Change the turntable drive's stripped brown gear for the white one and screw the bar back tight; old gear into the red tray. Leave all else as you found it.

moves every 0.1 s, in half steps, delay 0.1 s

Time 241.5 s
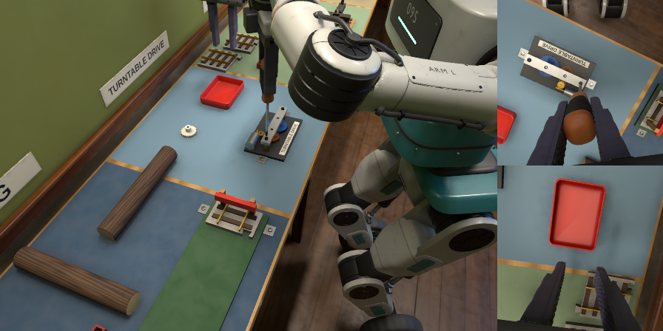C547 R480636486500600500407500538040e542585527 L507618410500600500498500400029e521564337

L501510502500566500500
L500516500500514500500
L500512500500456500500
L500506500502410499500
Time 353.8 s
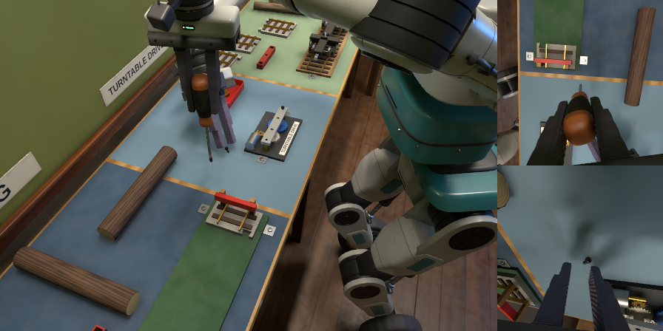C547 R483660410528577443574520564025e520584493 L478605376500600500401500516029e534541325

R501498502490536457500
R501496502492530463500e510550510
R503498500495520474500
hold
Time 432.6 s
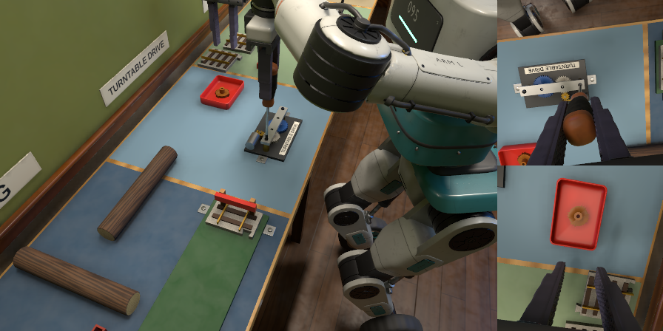C547 R481636486500600500407500537040e544561525 L507621409500600500464500407029e523559336

L499496498500498500500
L500486500500488500500
L500484500501452502500
L501492502501414502500e506482498
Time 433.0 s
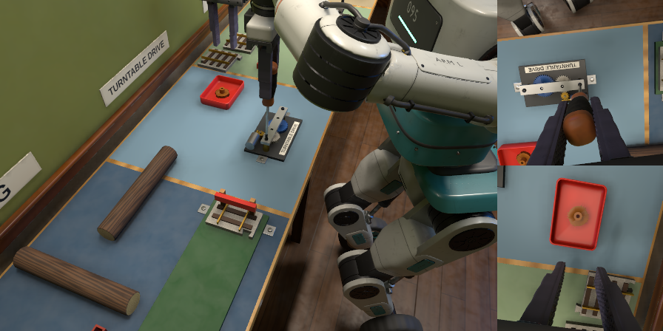C547 R481636486500600500407500537040e544561525 L507620409500600500473500404029e523557336

L500500500500396500500e508476501
L498500501500390500500
L500500503500386500500e508478504
L501500502502386499500
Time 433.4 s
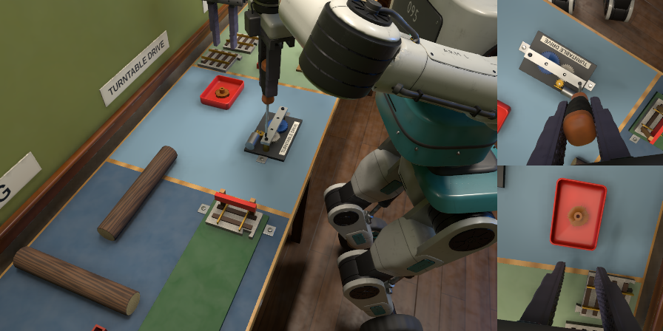C547 R481636486500600500407500537040e544561525 L507619410500600500549500413029e525552337

L500500500500388500500e510476503
L498500501500388500500
L498500501500386500500e512472506
L497500500500386500500
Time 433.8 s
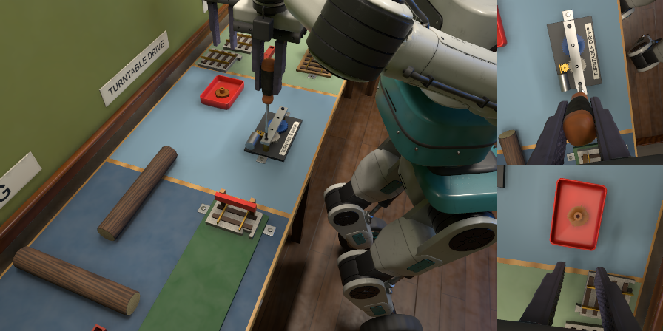C547 R481636486500600500407500537040e544561525 L507620410500600500598500480029e527547338

L497498500500386500500e515470506
L500500500500386500500
L500500500500388500500e515472506
L499500498500388500500
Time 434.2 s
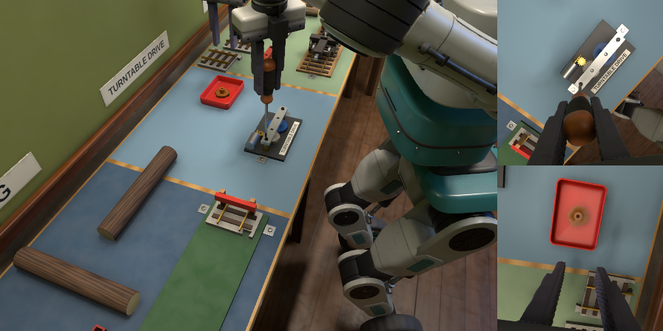C547 R481636486500600500407500537040e544561525 L507620410500600500579500561029e530541339

L499500498500386500500e517470509
L500500500503386500500
L500498500501388502500e522468513
L500500497500388500500
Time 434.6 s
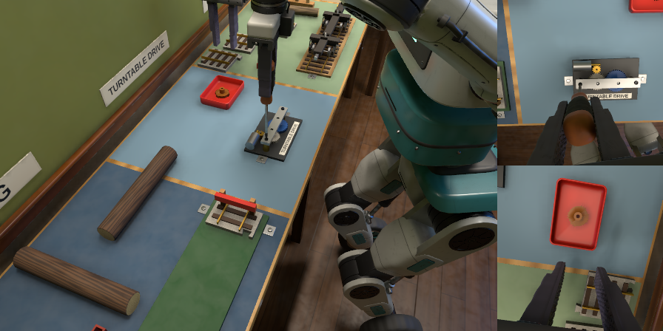C547 R481636486500600500407500537040e544561525 L507620410500600500505500600029e534535342

L499500498500388500500e525468519
L500500500502386499500
L502498499500386500500e516482511
L502500499500396500500e502498499
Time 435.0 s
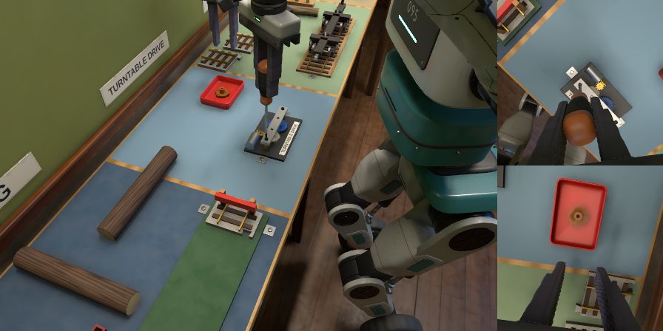C547 R481636486500600500407500537040e544561525 L507620409500600500428500569029e538529345

L500510500500436500500
L500520500500484500500
L500516500500544500500
L500508500500592500500
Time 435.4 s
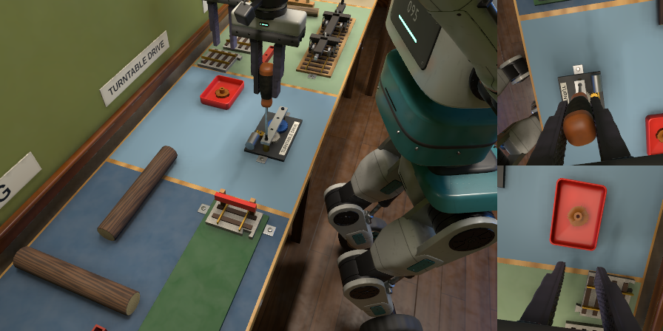C547 R481636486500600500407500537040e544561525 L507621409500600500409500542029e537531345

L498508501502614499500
L498508501502618499500e475538481
L500508500500618500500e479534486
L500508500500618500500e479534486
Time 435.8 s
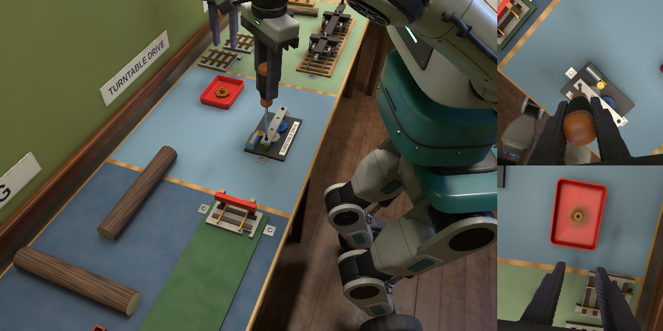C547 R481636486500600500407500537040e544561525 L507621410500600500469500595029e532538341

L500508500500618500500e480534487
L500508500500618500500e482534489
L500508500500618500500e482534493
L500508500500618500500e484532495
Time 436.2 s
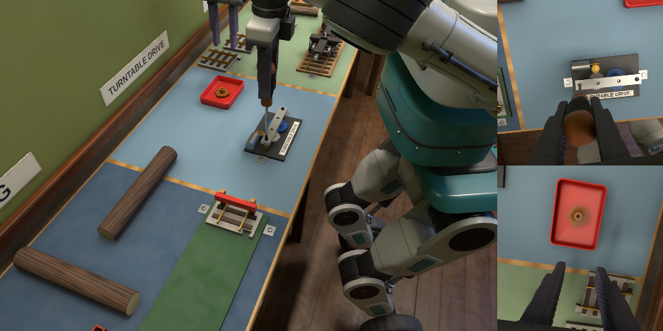C547 R481636486500600500407500537040e544561525 L507621410500600500553500585029e528545338

L500508500500618500500e485530494
L500508500500618500500e486530495
L500508500500618500500e488530494
L500508500500618500500e490528493
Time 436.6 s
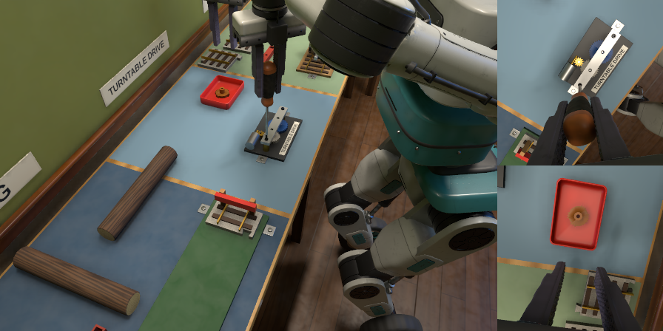C547 R481636486500600500407500537040e544561525 L507621410500600500599500513029e525551337

L500508497500618500500e490528493
L500508497500610500500e491526494
L499508498500570500500e495518496
L499508498500528500500
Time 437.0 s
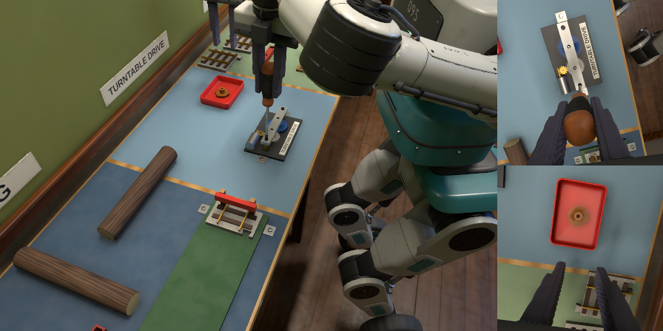C547 R481636486500600500407500537040e544561525 L507621410500600500578500438029e524555337

hold
L500508500
L500508500500506500500
L500508500500532500500
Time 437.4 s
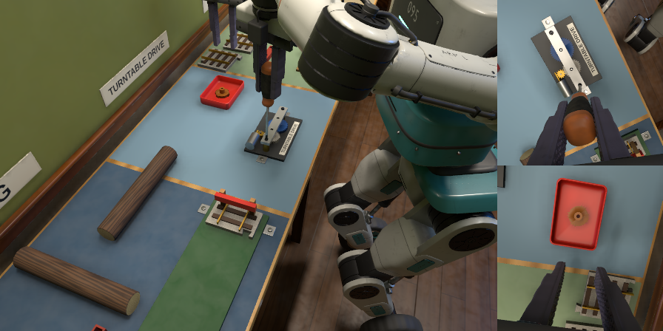C547 R481636486500600500407500537040e544561525 L507621410500600500575500433029e524555337

L500508500500562500500
L499508498500576500500e495514496
L499508498500578500500e496512495
L499508498501580502500e496516495
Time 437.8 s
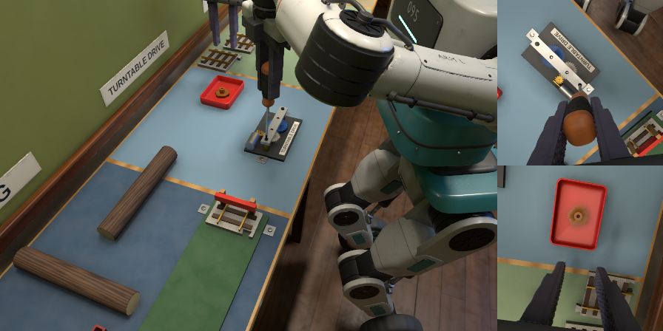C547 R481636486500600500407500537040e544561525 L507621410500600500539500408029e523558336

L499508498501580502500e495520496
L499508498500580500500e496514498
L499508498500580500500
L499510498500582500500
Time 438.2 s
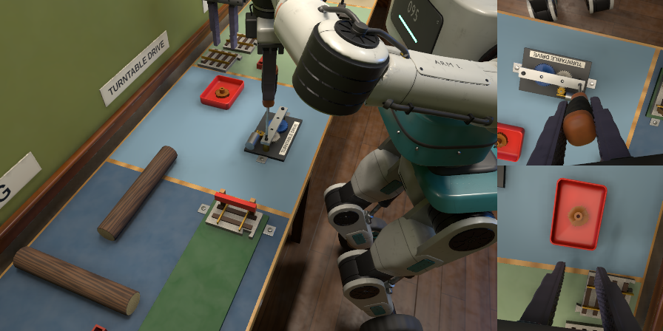C547 R481636486500600500407500537040e544561525 L507621409500600500483500401029e522560336

L499510498500582500500
L499510498500582500500e496516498
L499510498500578500500e498512497
L500510500500552500500e499508498
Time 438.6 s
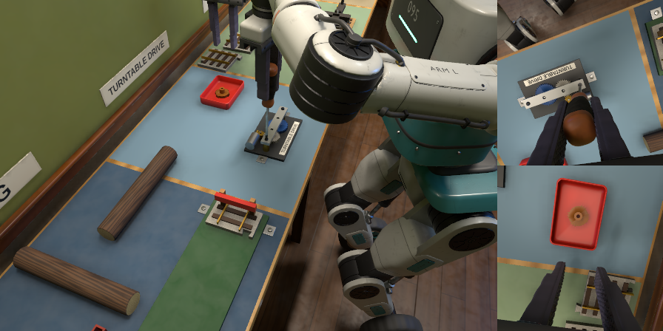C547 R481636486500600500407500537040e544561525 L507621409500600500433500426029e522563336

hold
hold
hold
R509488473493496500516 L499484498501500502500
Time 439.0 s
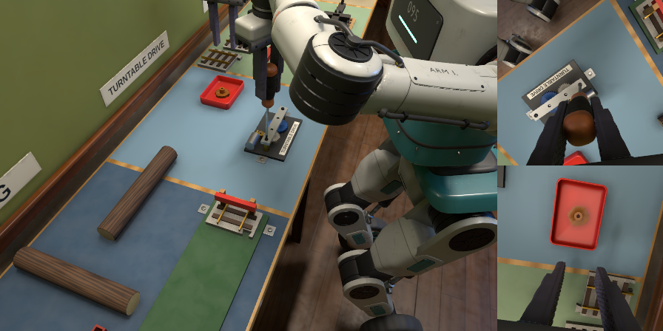C547 R481636486500600500407500537040e544561525 L507621409500600500424500435029e522563336

R521474441483492501500 L500460497506492501500
R531462419476488501500 L500452497517476499500
R537458407471484502500e510494507 L501470494529464495500
R539456400468482501500e510494507 L500486493535460493500
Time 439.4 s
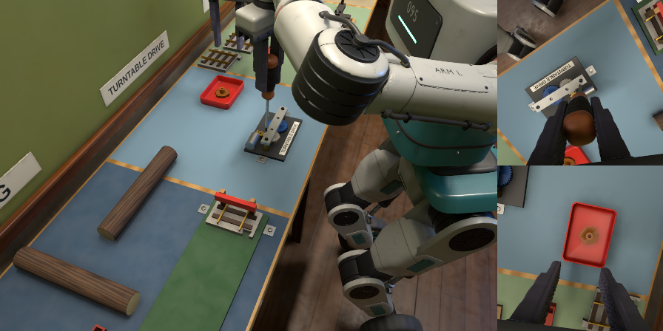C547 R486630472500599486405504530056e546561527 L507615409499600509433506426029e523562328

R539454400468482501500e506498505 L500494493537462492500
R539454403470484503500e504504505 L502496493536464491500
R539454403468484504500e502502503 L500496493536464488500
R539454400468484504500e501502502 L500496493536464485500
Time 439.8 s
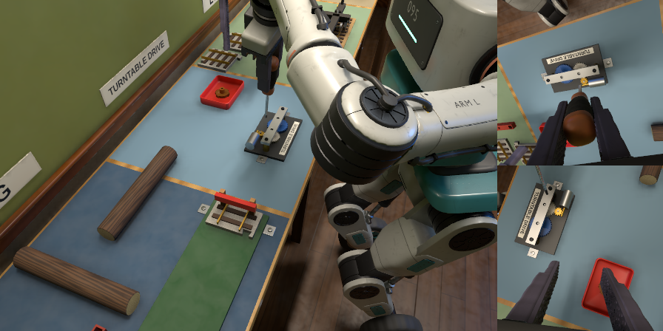C547 R494620450500593464402506516056e547560528 L507613407499593536458532415029e529570311

R538452401469486506500e496504498 L501496492535466483500
R539452403468486507500e495504496 L500494490535468481500
R537452404468486507500e494502495 L500492493534470479500
R533460417473488508500 L500494493530474480500
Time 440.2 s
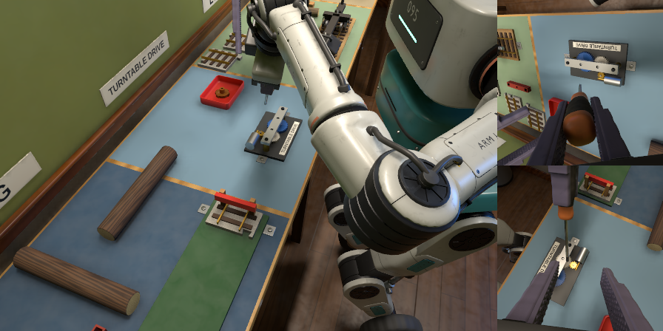C547 R502609429501582443400504504056e546561527 L507612405499580560486559421029e537579297

R526468435479490506500 L500496493523480485500
R515482463487494502500 L500496497514490492500
hold
R500500500
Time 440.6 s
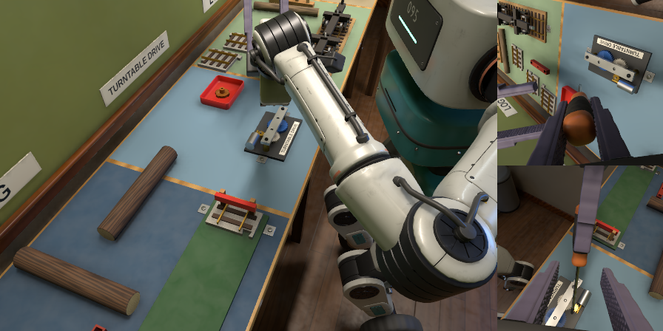C547 R507604417501575434400500498056e545561526 L507611404498571571501571429029e542583293

L498502501500500500500
L499500498
R500502497
R502514483 L500500500
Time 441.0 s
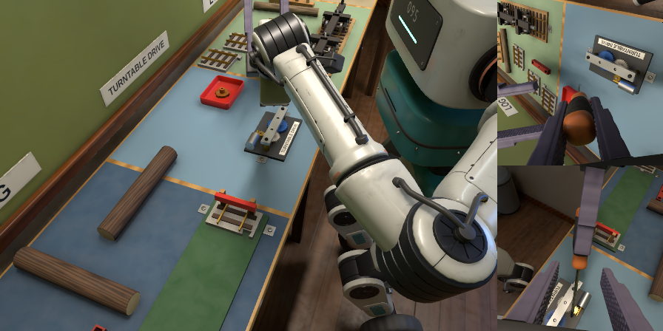C547 R507604417501575433400500498056e544561526 L507611404498571571501571429029e542583293

R505528466500498503500
R503540455
R502546453e472500473
R499540463e476498475
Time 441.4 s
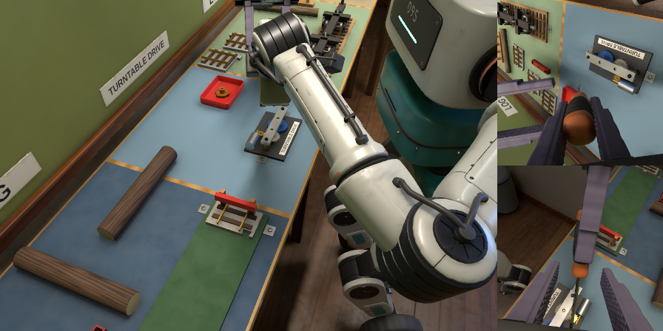C547 R507610409501575433400499497056e539562521 L507611404498571571501571429029e542583293

R499528476
R500514487
hold
hold
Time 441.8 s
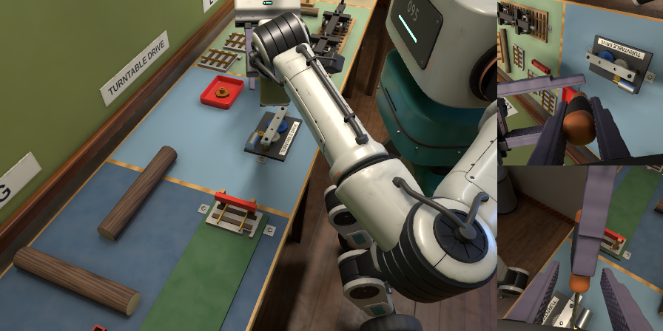C547 R507616404501575433400499497056e537562518 L507611404498571571501571429029e542583293

R500500500500500500460
R500500500500500500460
R500500500500500500460
hold
R500500500500500500460
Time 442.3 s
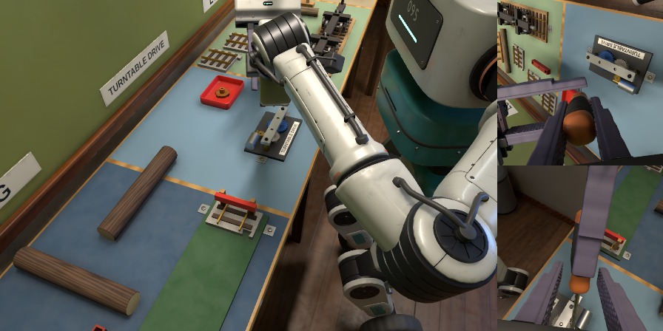C547 R507616404501574433400499497028e537562518 L507611404499571571501571429029e542583293

R501500502500500500472
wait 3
R500500500
hold
hold
L499500498500498500527
hold
L499500498500500500500
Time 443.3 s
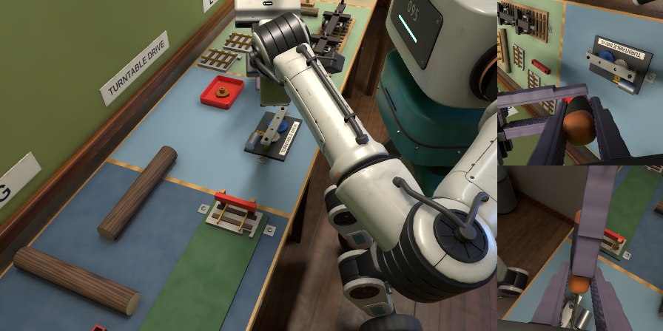C547 R507616405501575433400499497028e537562518 L507611404498571571502571429043e542583293

hold
hold
hold
L501490492
L502472473
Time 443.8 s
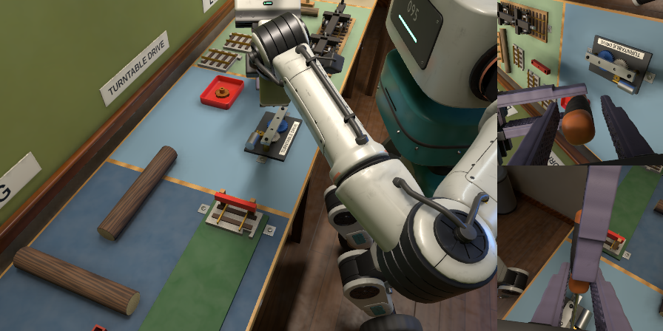C547 R507616405501575433400499497028e537562518 L507611404499571571501571429056e542583292

L502456453
Re501500502 L503444438e534478472
L503446425e541478468
L504458416
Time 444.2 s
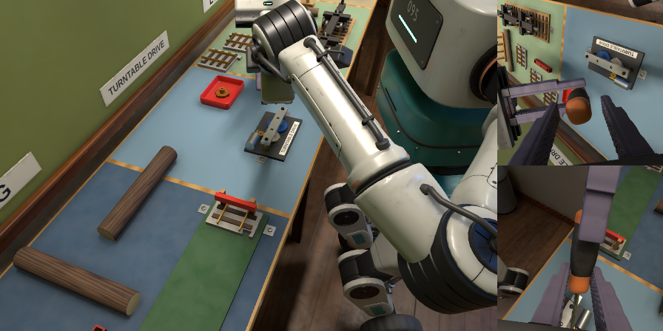C547 R507616405501574433400499497028e537562518 L507601393498571571501571429056e550579286

L504474409
L503490405
R490510500506504498500 L502498413
R473528498518508494500 L503500428
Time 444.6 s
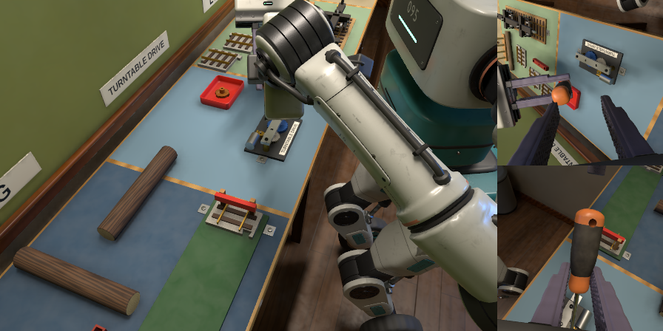C547 R507616405501575434400499497028e536562518 L508596373498570571501571430056e561580279

R456546496531514491500 L502502450
R444558495540520490500e455462408 L500500477
R438564494544522489500e456464393 L499500496
R436564496544524492500
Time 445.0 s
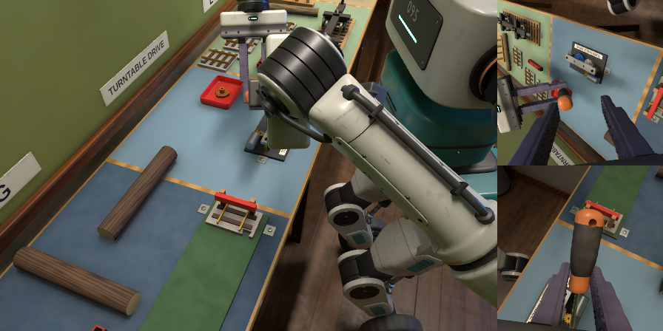C547 R497627404501589454401506510028e527556499 L508596364498571571501571429056e565580277

R436564496544526494500
R435564497545526496500
R442574496542524498500
R452588496534520502500e484538389
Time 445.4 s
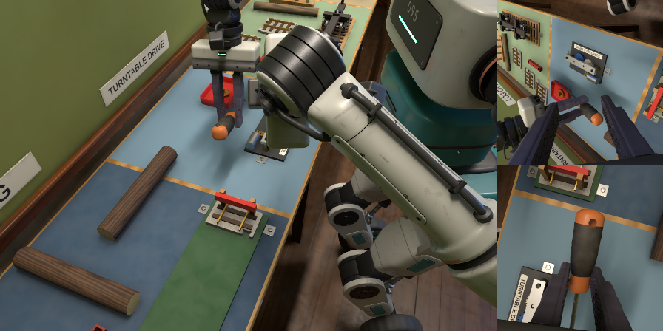C547 R483641403501599485405505530028e519558472 L508596364498571571501571429056e564580277

R467592500524512502500e489548420
R483586501511506502500e492548456
R496570501
R500546500
